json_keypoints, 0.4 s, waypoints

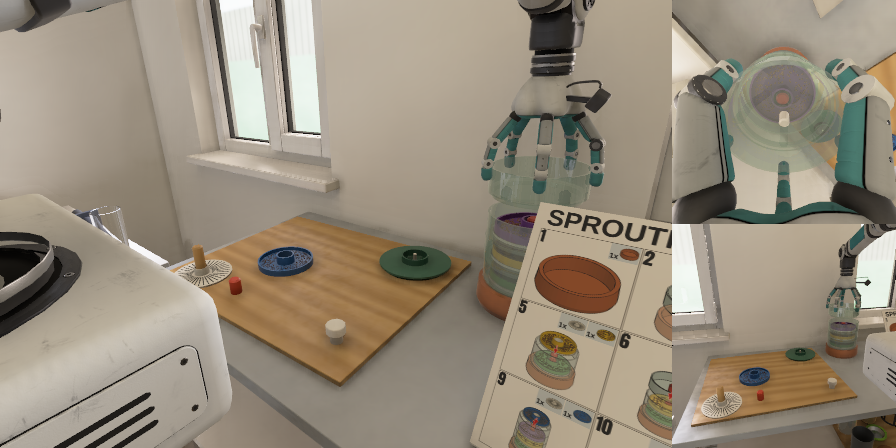R 785 -70 252, 0 0 -100, 0 100 0, 147, tips 0 -81 148, 77 -25 147, 48 66 147, -49 66 147, -77 -25 147. Base. Camera 81 -272 434, 67 64 -36, 67 -74 -6
{"arm": {"points": [785.1, -69.7, 371.8, 785.3, -153.5, 252.0, 785.3, 13.6, 251.6], "thumb": [0.0, -81.2, 147.6], "index": [77.2, -24.9, 147.0], "middle": [47.8, 66.2, 147.1], "ring": [-48.6, 65.8, 146.9], "little": [-77.1, -25.1, 146.8]}, "base": [0.0, 0.0, 0.000]}

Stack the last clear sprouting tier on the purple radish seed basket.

{"arm": {"points": [785.6, -70.8, 363.2, 785.8, -147.2, 243.4, 785.8, 5.0, 243.1], "thumb": [0.0, -56.3, 150.9], "index": [37.7, -10.9, 147.9], "middle": [22.9, 32.0, 148.6], "ring": [-23.7, 31.9, 148.6], "little": [-36.9, -12.1, 147.6]}, "base": [0.0, -0.3, 0.000]}
